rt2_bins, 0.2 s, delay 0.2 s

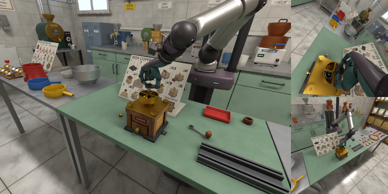R 556 -145 205, 0 0 -100, -26 -97 1, 17, tips 17 24 107, 17 68 108, 6 45 64, -10 42 58, -21 41 52. Base. Camera 1017 100 419, -78 -44 -45, -51 86 4

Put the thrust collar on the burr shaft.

0 128 128 128 128 128 128 250 128 128 128 128 128 128 128 128 128 128 128 128 128 128 128 128 128 128
